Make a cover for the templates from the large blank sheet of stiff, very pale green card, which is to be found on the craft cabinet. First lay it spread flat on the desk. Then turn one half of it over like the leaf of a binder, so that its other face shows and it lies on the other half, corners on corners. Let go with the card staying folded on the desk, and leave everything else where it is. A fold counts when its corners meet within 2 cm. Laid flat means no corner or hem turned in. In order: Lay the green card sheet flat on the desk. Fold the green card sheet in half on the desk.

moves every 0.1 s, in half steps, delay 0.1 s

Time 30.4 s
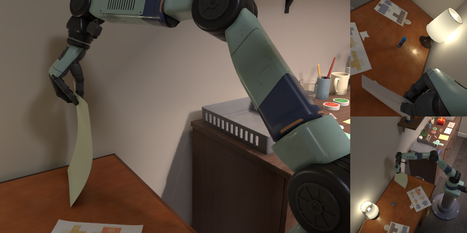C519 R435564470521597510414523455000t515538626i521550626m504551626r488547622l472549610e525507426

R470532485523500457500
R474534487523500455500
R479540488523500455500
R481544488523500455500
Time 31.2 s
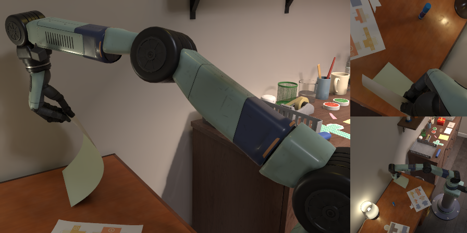C519 R429575467564570533438572468000t515538625i521550626m504551626r488547622l472549610e496527416

R487558491513500476500t501507497i500500499m500501499r500505500l499505500
R489554493t500498499i500509501m500508500r500508500l499510500
R489550493t500493499i500512501m500510500r500511500l500514500
R489546495500500500500i500512500m500510500r500512500
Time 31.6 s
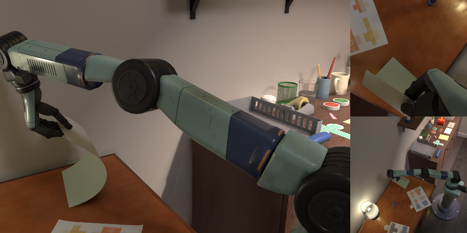C519 R427584466572559537448581473001t515539624i521555626m504555625r488553622l471556610e487540413

R487544493497500506500t500490500i500510499m500509500r500508499l500507500
R489542495493500511500t500493500m500507500r500508500l501507500
R489536495492500515500t500492500i500506500m500508500r500509500l501508500
R491530495490500519500t500492500i500507500m500508500r500510500l501509500
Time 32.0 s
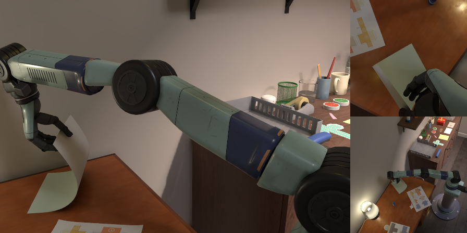C519 R426591465570561536445579472023t515528624i521567625m504566625r488564621l472567610e487540414

R491526495488500521500t500493500i500506500m500507500r500509500l500508499
R493520495490500521500t500495500i500505500
R496512496i500502500l500503500
R498506498
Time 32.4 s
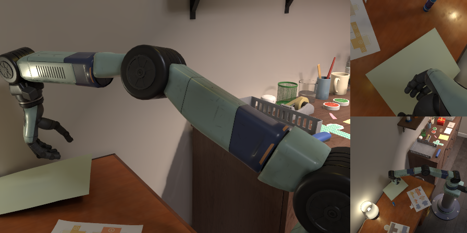C519 R424595464563570532438571468038t515520624i521574626m504574625r488574622l472576609e491534416

hold
hold
hold
R507516505493504513500
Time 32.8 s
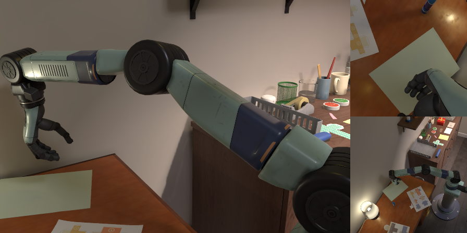C519 R424596464562572532436570468039t515520624i521574625m504574625r488574622l473577610e493532416

R513532509487510526500t500499500i500501500m500501500r500501500l500501500
R519544512482516536500
R519550510481518542500r500501500
R521552510481518544500
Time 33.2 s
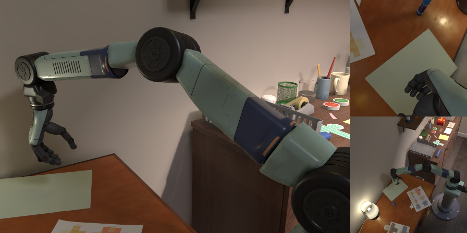C519 R425601465554581524426559467041t515519624i521575626m504575625r488575622l472577610e498528420

R521552510483518544500t500499500m500501500r500501500
R521554510483518544500
R521554508485520544500
R521556508485520544500
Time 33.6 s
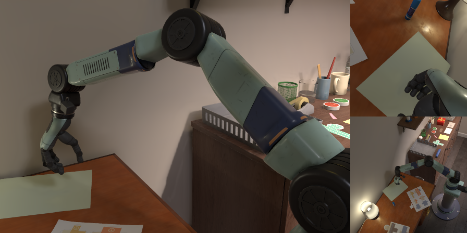C519 R428610466535593512412537471042t515518624i521575626m504576625r487576622l472578610e510520427

R519554506487518544500i500501500l500501500
R517552504490514539500
R513548505492510535500
R508546503495506527500
